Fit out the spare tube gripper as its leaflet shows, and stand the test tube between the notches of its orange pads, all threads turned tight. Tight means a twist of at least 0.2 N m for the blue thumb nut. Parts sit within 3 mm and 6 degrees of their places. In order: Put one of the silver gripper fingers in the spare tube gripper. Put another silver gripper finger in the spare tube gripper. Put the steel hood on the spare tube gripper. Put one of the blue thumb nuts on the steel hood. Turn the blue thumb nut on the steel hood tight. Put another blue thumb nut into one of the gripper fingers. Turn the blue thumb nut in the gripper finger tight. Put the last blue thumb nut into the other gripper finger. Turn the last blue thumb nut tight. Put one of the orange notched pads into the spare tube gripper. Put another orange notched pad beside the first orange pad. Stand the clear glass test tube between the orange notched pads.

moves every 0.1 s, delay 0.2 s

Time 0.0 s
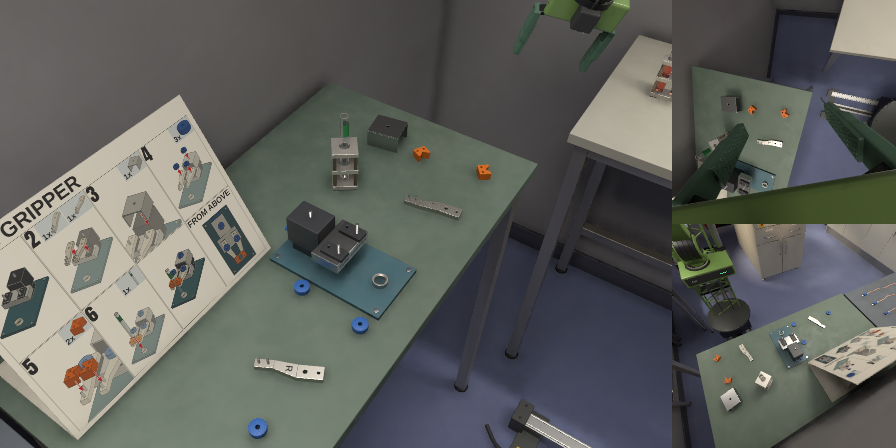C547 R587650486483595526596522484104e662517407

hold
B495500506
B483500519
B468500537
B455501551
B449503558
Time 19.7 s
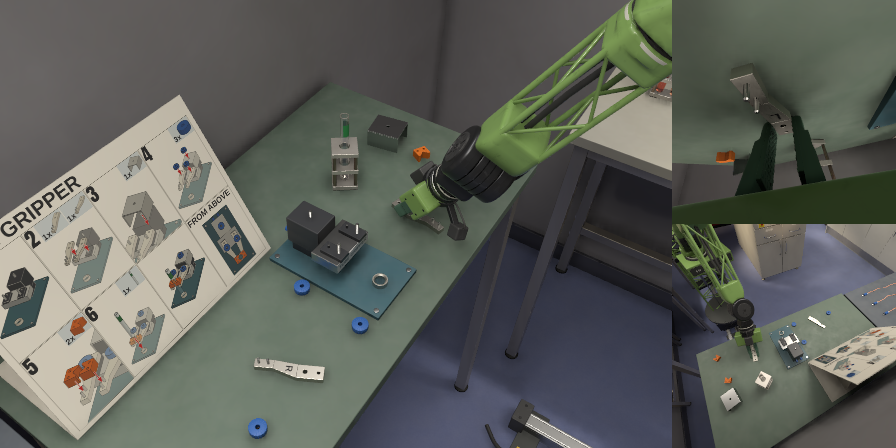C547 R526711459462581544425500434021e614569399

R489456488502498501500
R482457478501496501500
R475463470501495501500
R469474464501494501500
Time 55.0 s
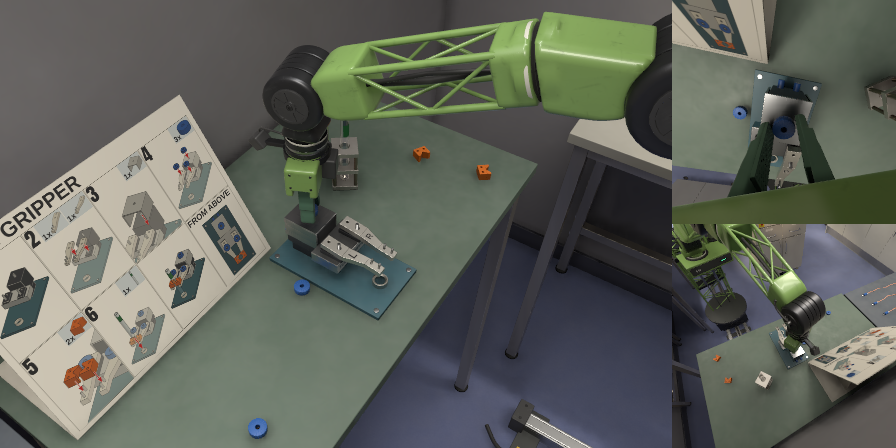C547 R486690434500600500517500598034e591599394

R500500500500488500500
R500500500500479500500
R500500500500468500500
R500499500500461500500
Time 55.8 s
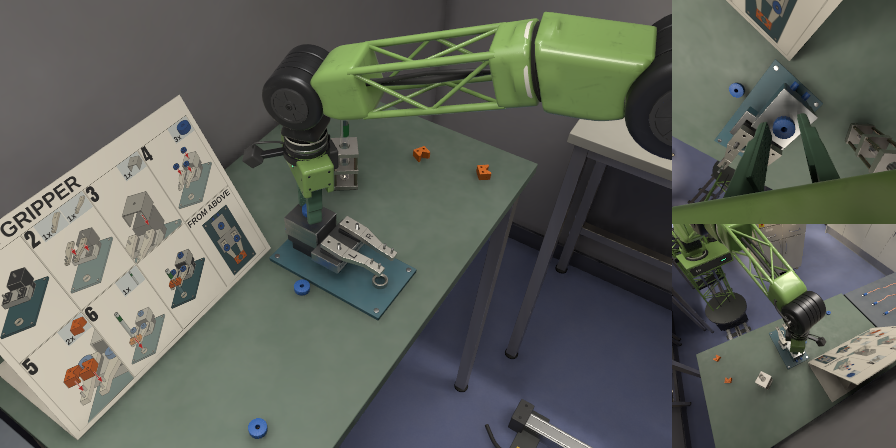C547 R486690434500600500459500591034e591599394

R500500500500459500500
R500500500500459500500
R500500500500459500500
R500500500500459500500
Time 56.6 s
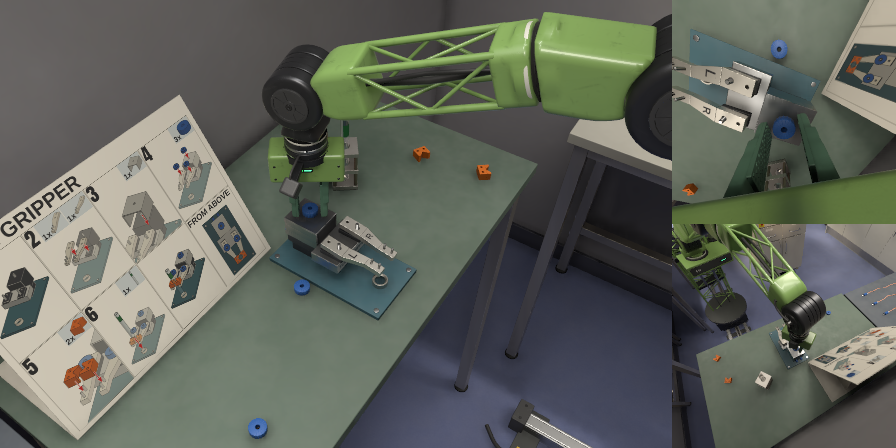C547 R486690434500600500400500501034e591599394

R500500500500459500500
R500500500500459500500
R500500500500459500500
R500500500500459500500
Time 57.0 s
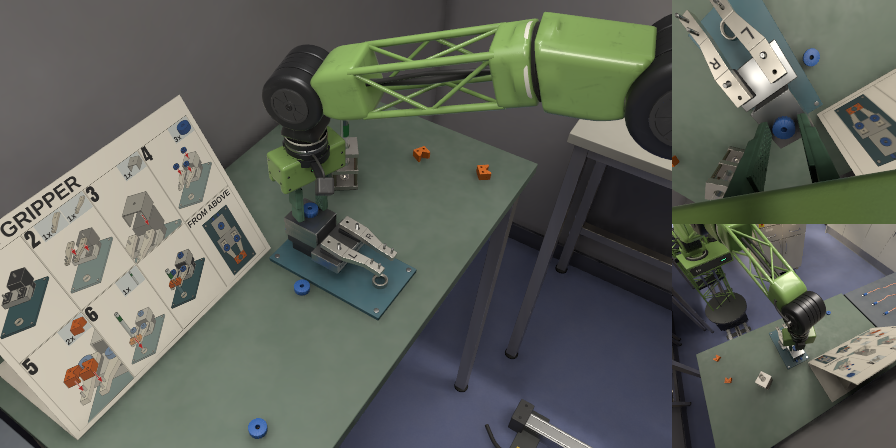C547 R486690434500600500417500444034e591599394

R500500500500459500500
R500501500500459500500
R500501500500459500500
R500500500500459500500
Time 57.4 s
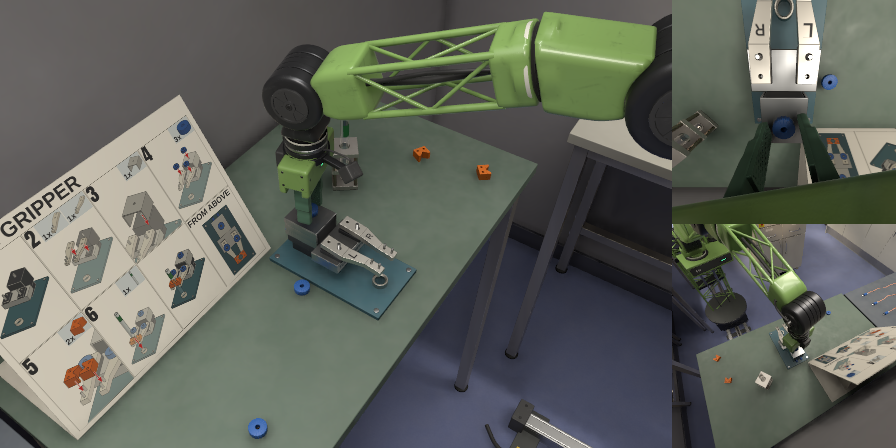C547 R486690434500600500465500406034e591599394

R500499500500459500500
R500500500500459500500
R500500500500459500500
R500500500500459500500
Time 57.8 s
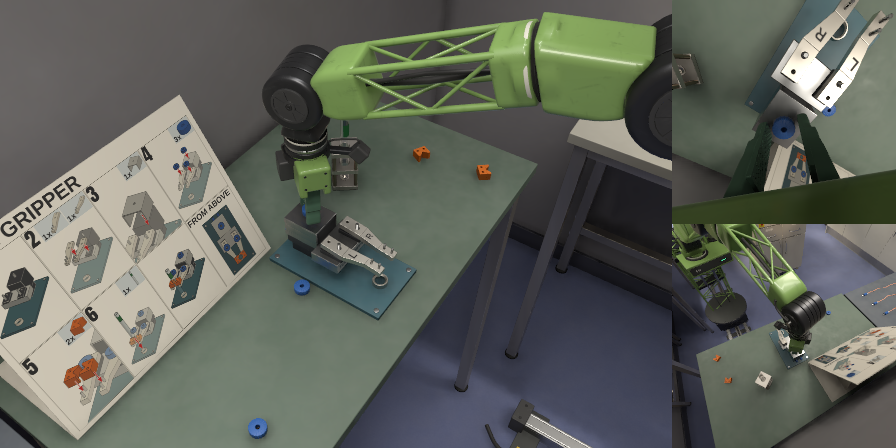C547 R486690434500600500532500405034e591599394

R500500500500459500500
R500500500500459500500
R500500500500459500500
R500500500500459500500
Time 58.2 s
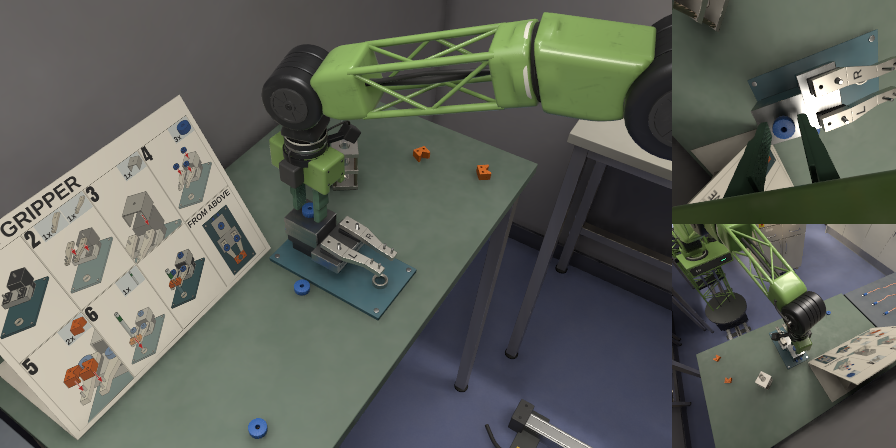C547 R486690434500600500580500440034e591600394

R500500500500459500500
R500500500500459500500
R500500500500459500500
R500500500500459500500
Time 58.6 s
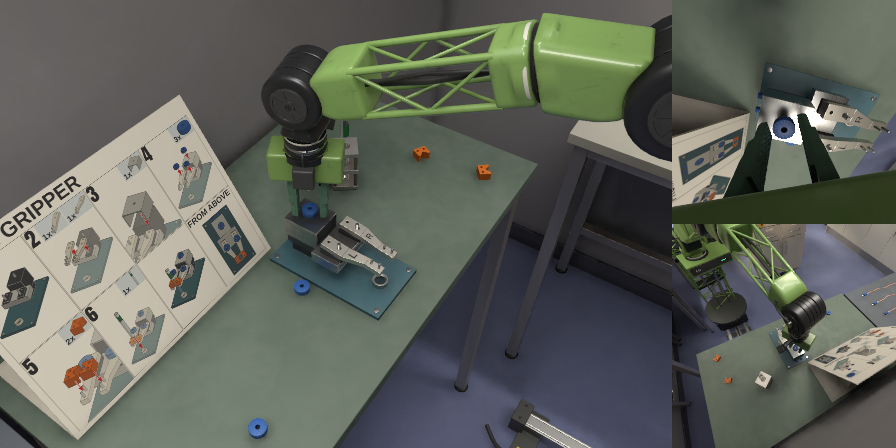C547 R486690434500600500600500497034e591600394

R500500500500459501500
R500500500500459501500
R500500500500459500500
R500501500500469500500
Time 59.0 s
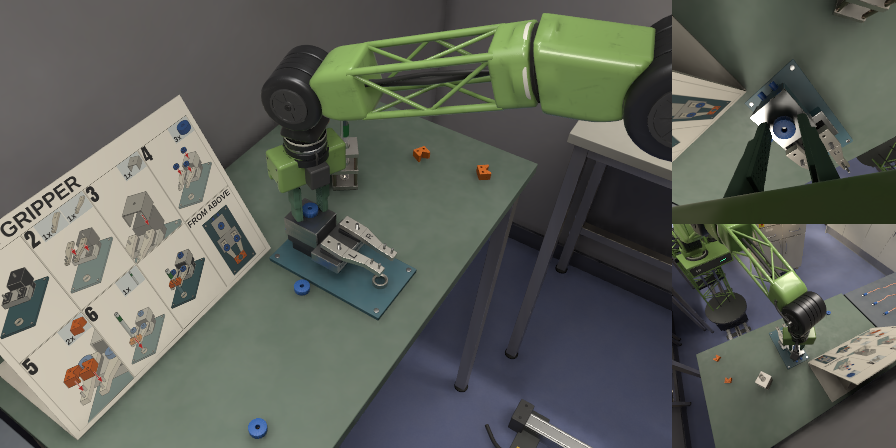C547 R486690434500600500584500555034e591599394

R500500500500486500500
hold
R500500500500500500466
hold
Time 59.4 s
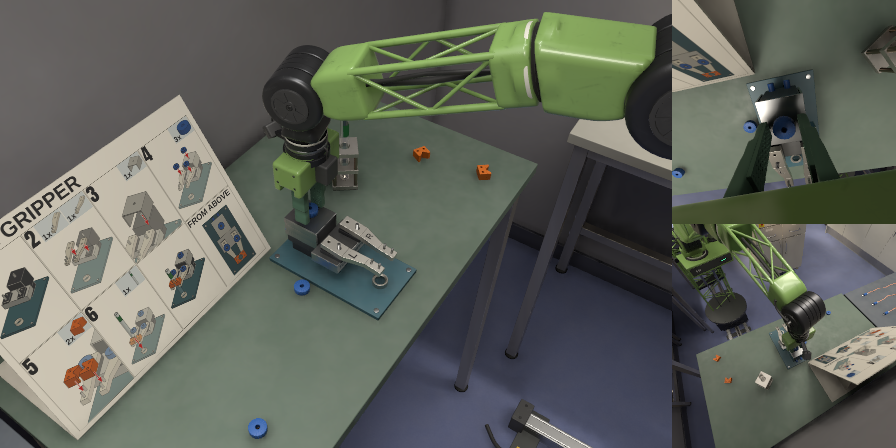C547 R486690434500600500554500584034e591599394

hold
hold
hold
hold
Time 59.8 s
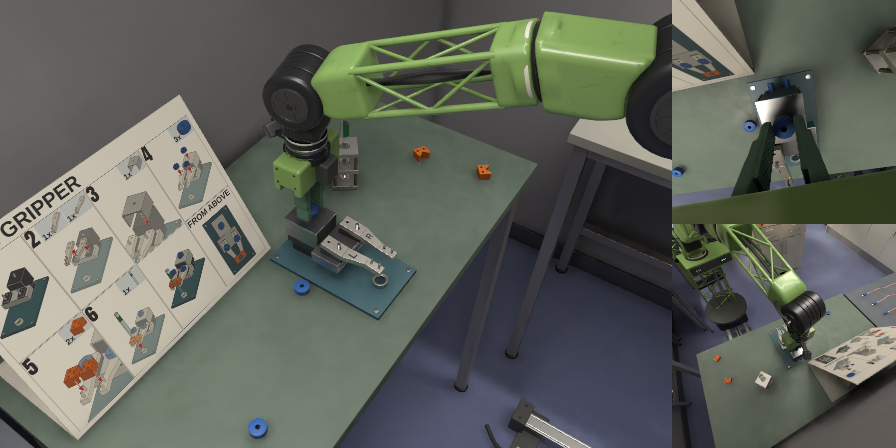C547 R486690434500600500553500585025e591599394

R500501500500508500500
R500501500500518500500
R500501500500529500500
R500501500500536500500
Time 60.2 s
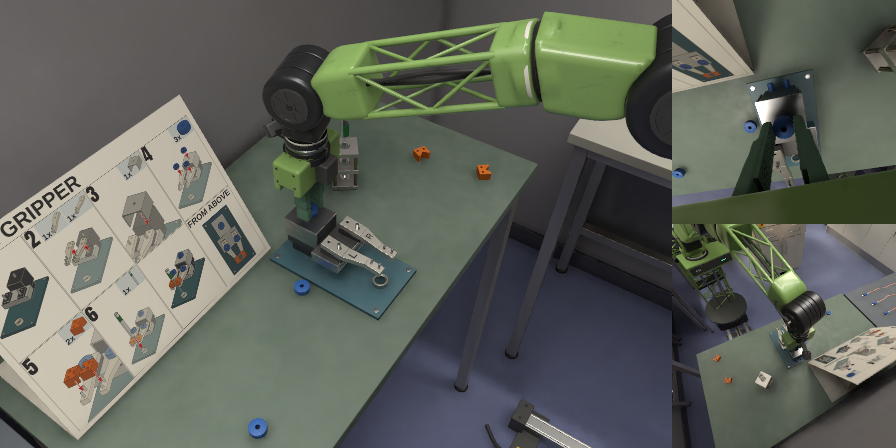C547 R486690434500600500554500584024e591599394

R500501500500540500500
R500501500500541500500
R500501500500541500500
R500501500500541500500
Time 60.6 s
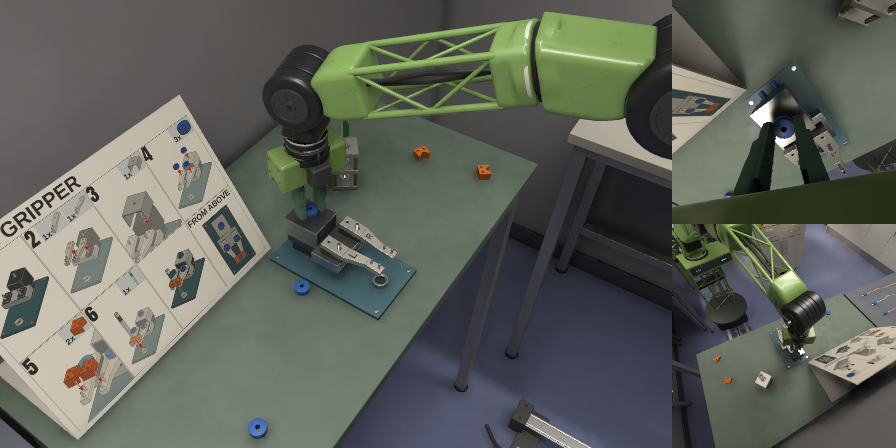C547 R486690434500600500585500552024e591599393

R500501500500541500500
R500501500500541500500
R500501500500541500500
R500501500500541500500
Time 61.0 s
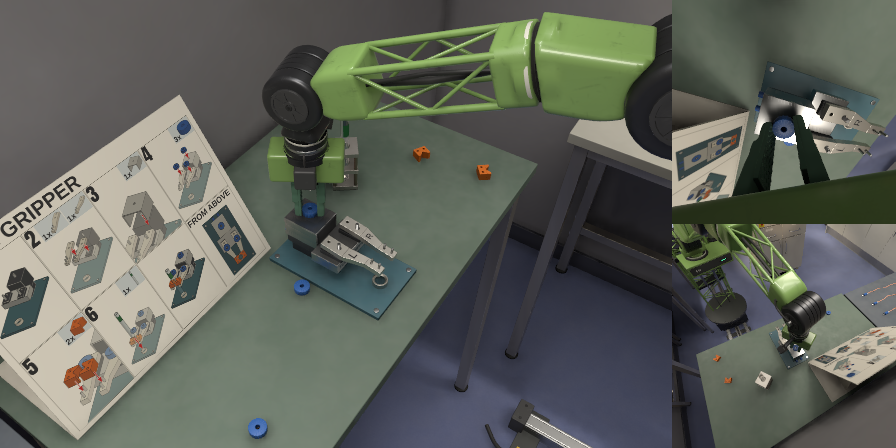C547 R486690434500600500599500486024e591599393

R500501500500542500500
R500501500500542500500
R500501500500541500500
R501501500500541500500
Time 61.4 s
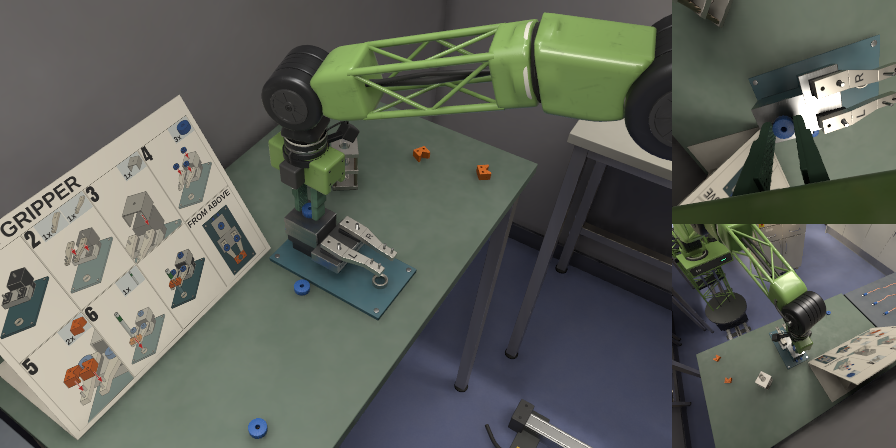C547 R486690434500600500578500438024e591599393

R501501500500541500500
R501501500500541500500
R501501500500541500500
R501501500500541500500
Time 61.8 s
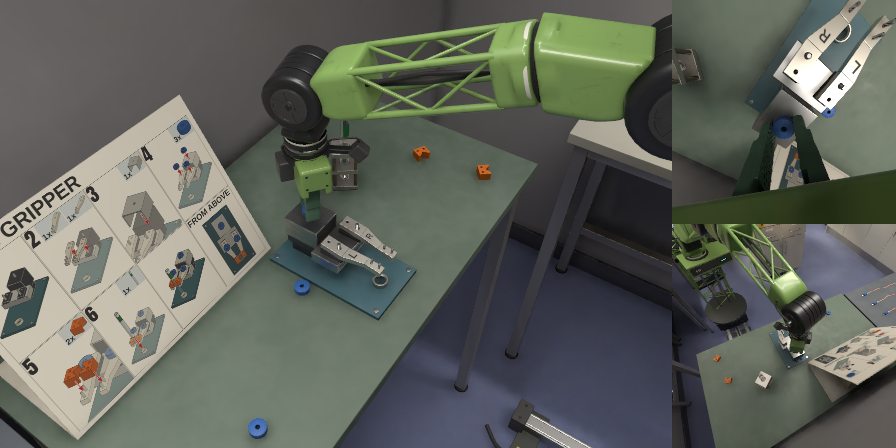C547 R486690434500600500521500402024e591599393

R501500500500541500500
R501500500500541500500
R501500500500541500500
R501500500500541500500
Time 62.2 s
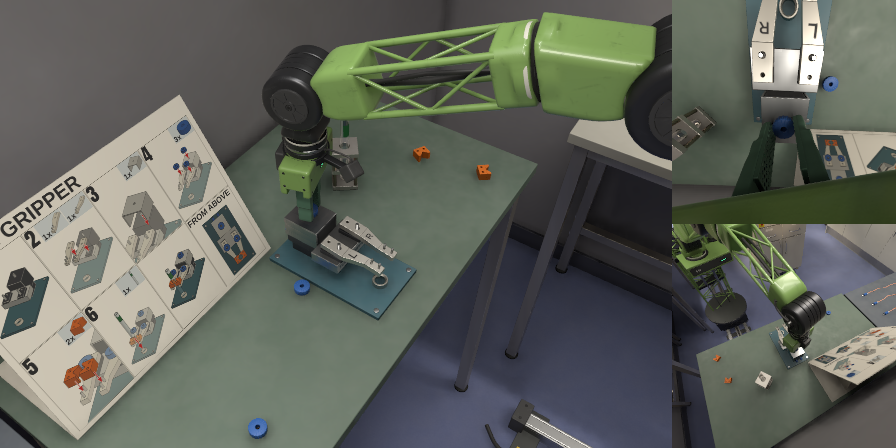C547 R486690434500600500462500408024e591599394

R501500499500541500500
R501500499500541500500
R500500499500542500500
R500500500499542500500
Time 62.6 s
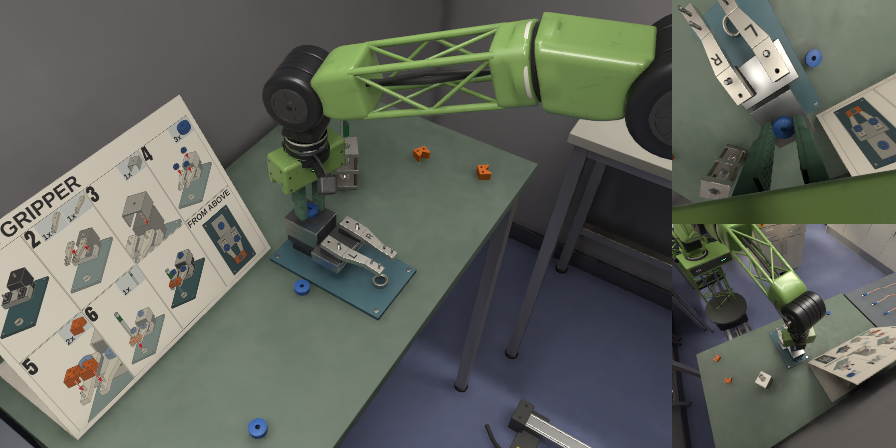C547 R486690434500600500416500446024e591599393

R500500500499541500500
R500500500500541500500
R500500499500541500500
R500500499500541500500
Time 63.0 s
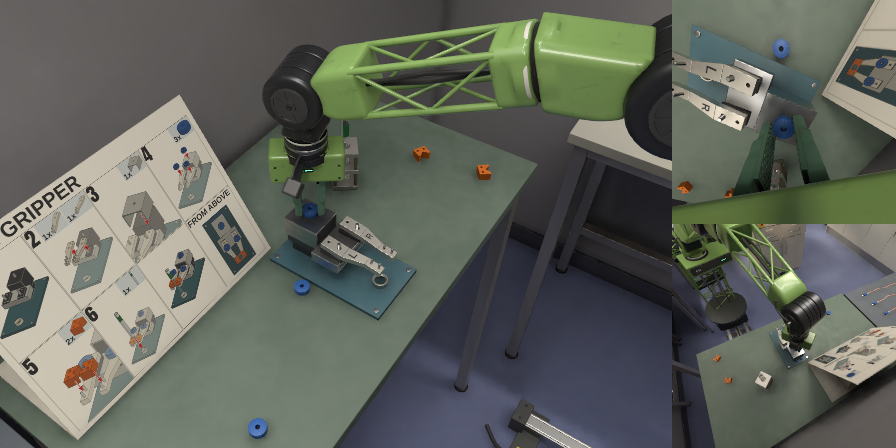C547 R486690434500600500400500504024e591600394

R500500499500541500500
R500500500500541500500
R500500500500541500500
R500500500500541500500
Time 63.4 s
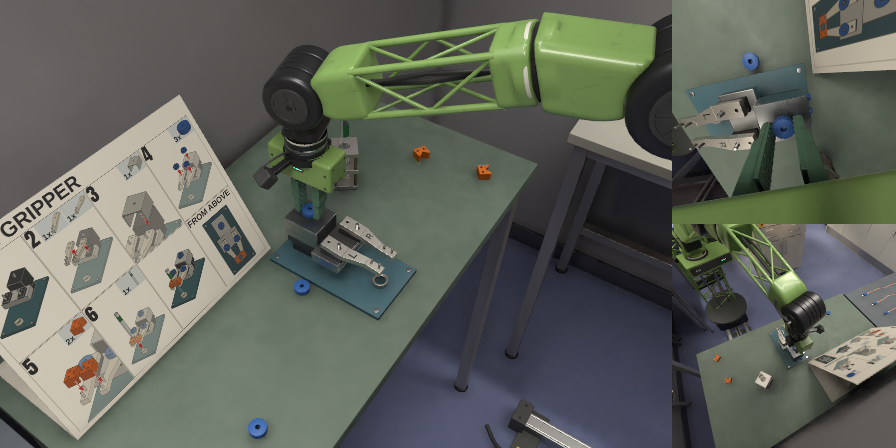C547 R486690434500600500421500561024e591599394

R500500499500541500500
R500500499500541500500
R500500500500541500500
R500500500500536500510
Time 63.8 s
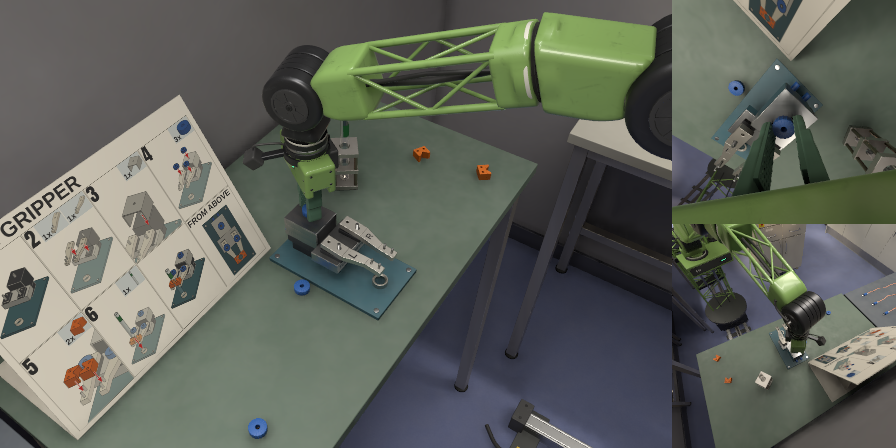C547 R486690434500600500469500595024e591599393

R500500500500521500500
R500500500500507500500
R500500500
R500500500500498500500
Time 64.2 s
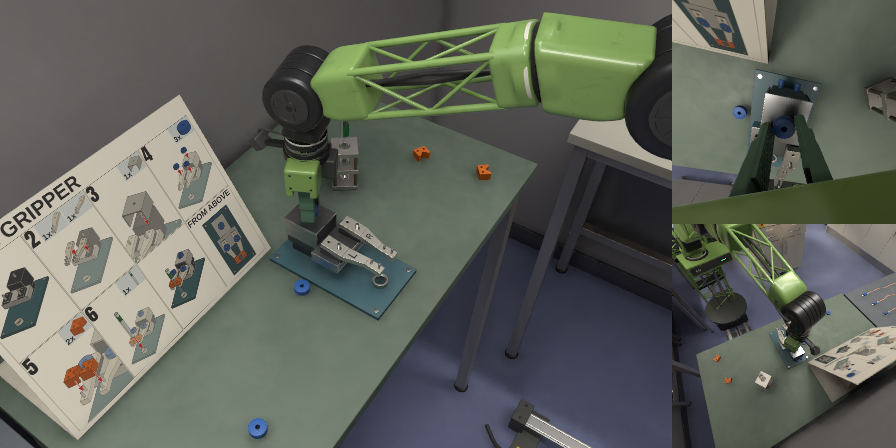C547 R486690434500600500517500599033e591599393

R500500500500490500500
R500500500500481500500
R500501500500470500500
R500500500500462500500
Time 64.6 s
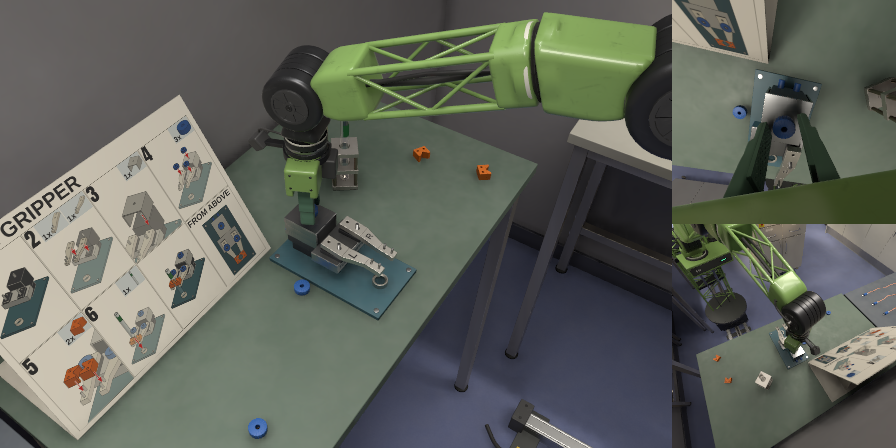C547 R486690434500600500512500599035e591599393

R500500500500459500500
R500500500500459500500
R500500500500459500500
R500500500500459500500
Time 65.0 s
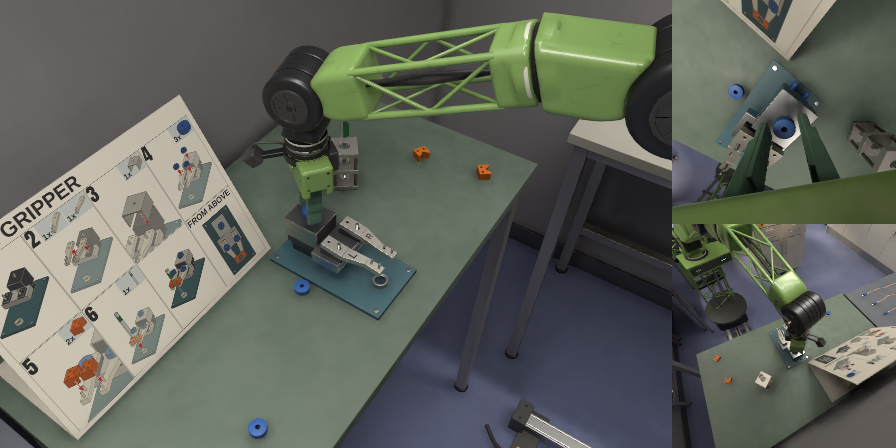C547 R486690434500600500469500595035e591599393

R500500500500459500500
R500500500500459500500
R500500500500459500500
R500500500500459500500
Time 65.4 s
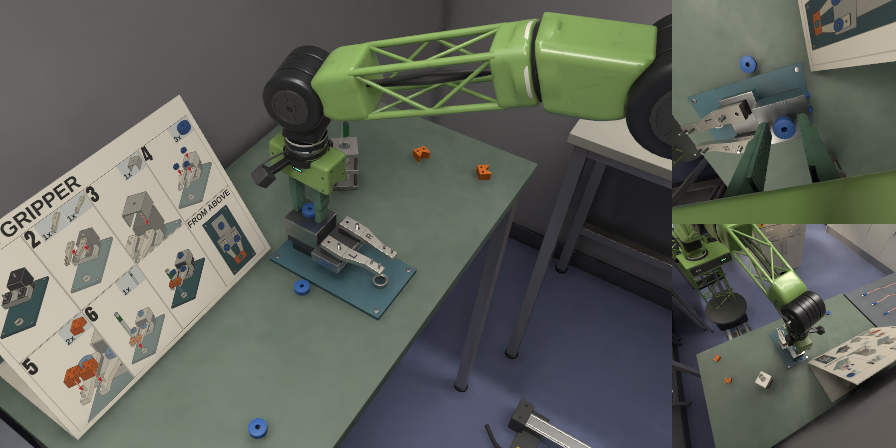C547 R486690434500600500416500554035e591599393

R500500500500459500500
R500500500500459500500
R500500500500459500500
R500500500500459499500
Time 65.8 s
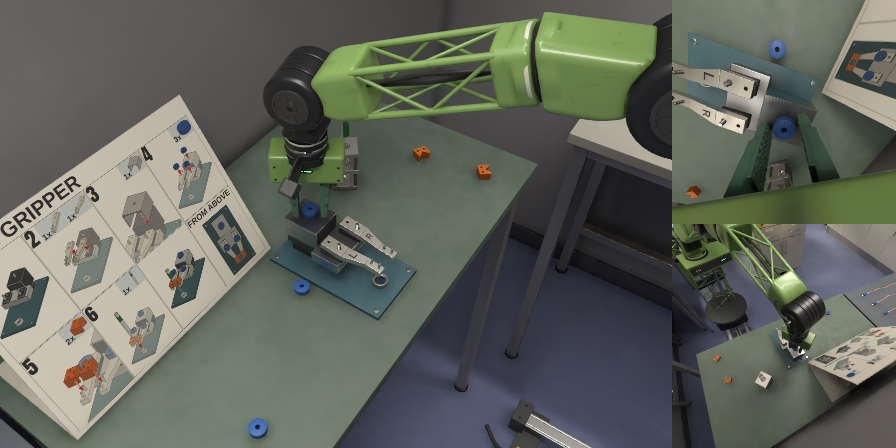C547 R486690434500600500400500496035e591599393

R500500500500459499500
R500500500500459500500
R500500500500459500500
R500500500500459500500
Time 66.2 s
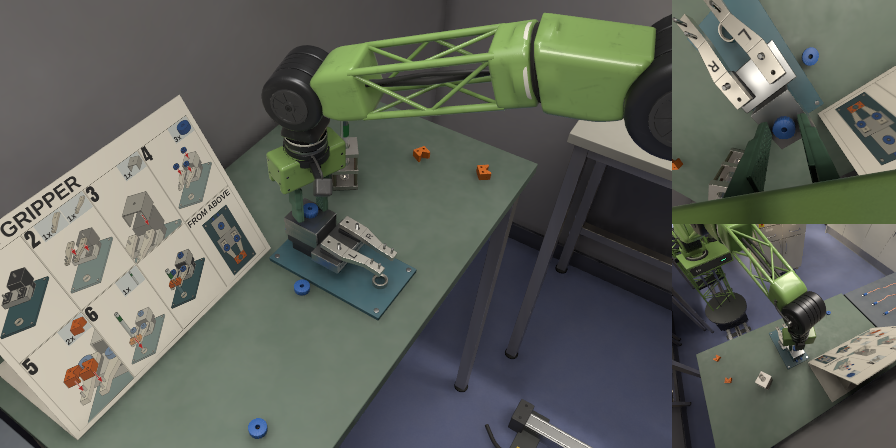C547 R486690434500600500416500446035e591600393

R500501500500459500500
R500500500500459500500
R500500500500459500500
R500500500500459500500
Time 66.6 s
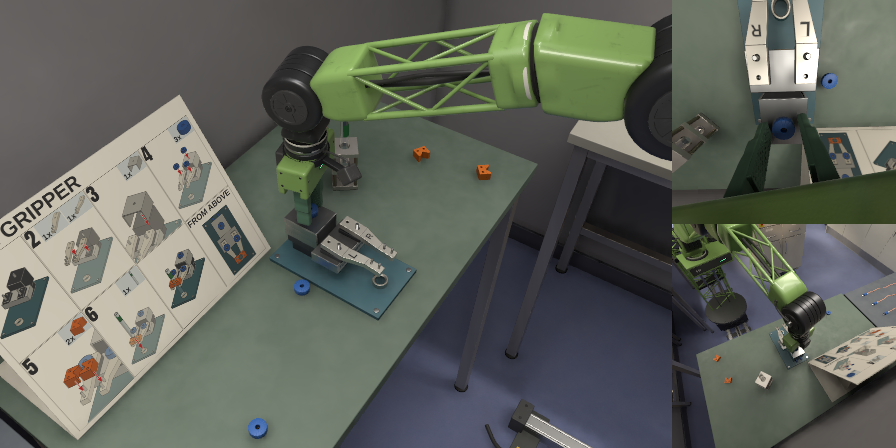C547 R486690434500600500469500405035e591599393

R500500500500459500500
R500500500500459500500
R500501500500459500500
R500500500500459500500
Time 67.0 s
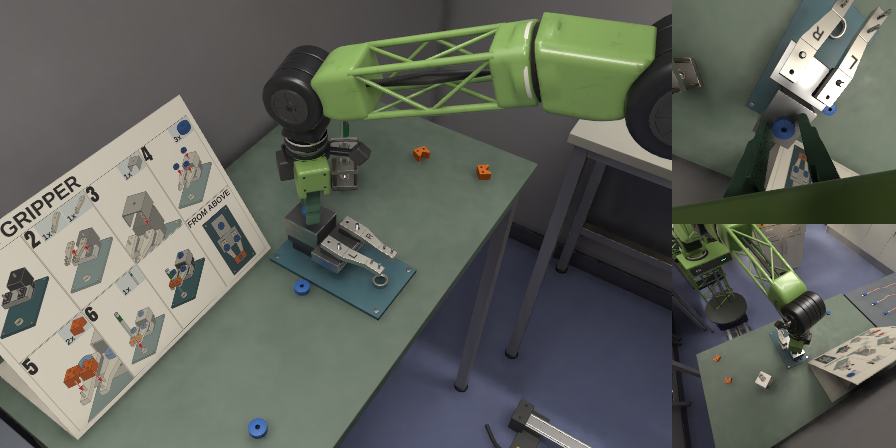C547 R486690434500600500529500404035e591599393

R500499500500459500500
R500500500500459500500
R500500500500459500500
R500500500500459500500
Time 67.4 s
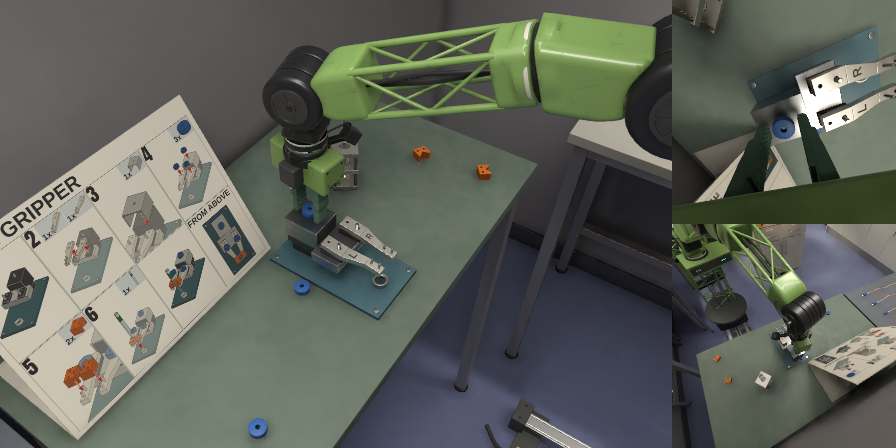C547 R486690434500600500578500438035e591599394

R500500500500459500500
R500500500500459500500
R500500500500459500500
R500500500500459500500
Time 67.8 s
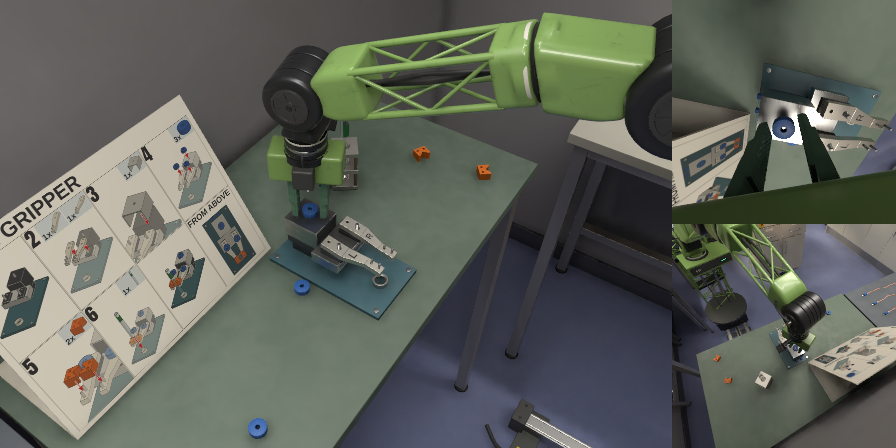C547 R486690434500600500600500494035e591599394

R500500500500459500500
R500500500500459500500
R500500500500459500500
R500500500500466500500
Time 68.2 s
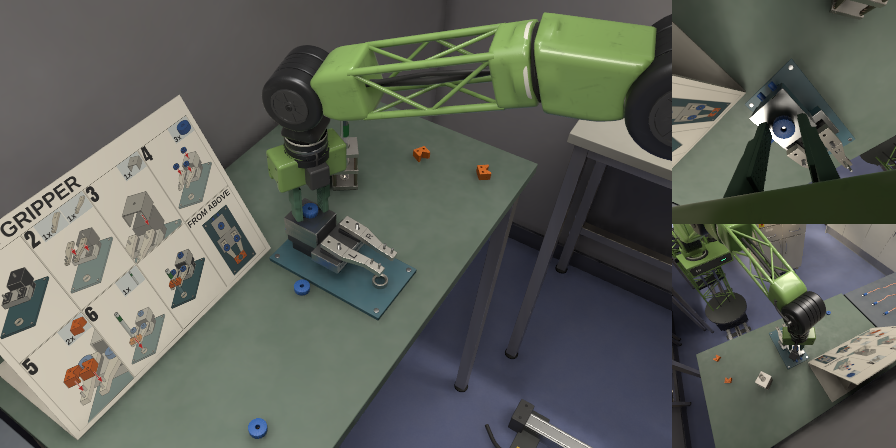C547 R486690434500600500589500545035e591599394

R500500500500482500500
hold
hold
R500500500500500500466
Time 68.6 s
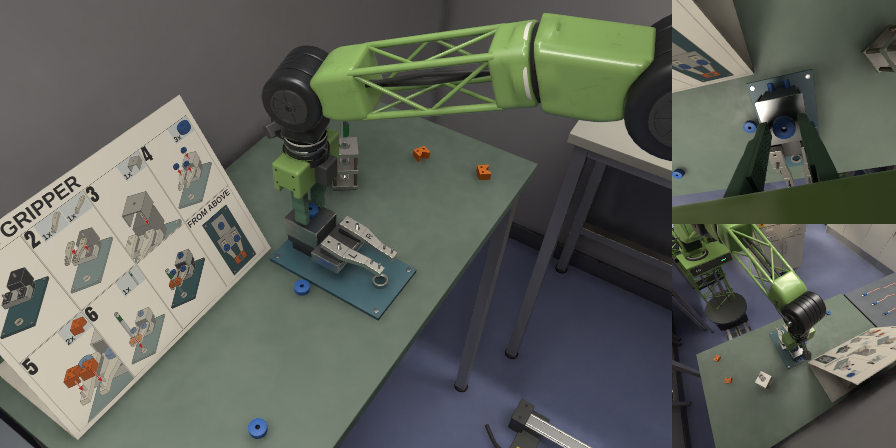C547 R486690434500600500554500584035e591599393

hold
hold
hold
hold
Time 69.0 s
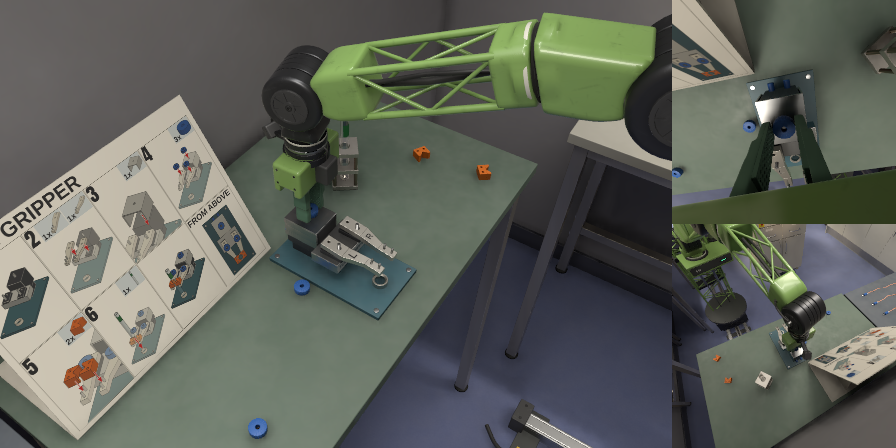C547 R486690434500600500553500585026e591599394

hold
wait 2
R500500500500509500500
R500501500500518500500
R500501500500528500500
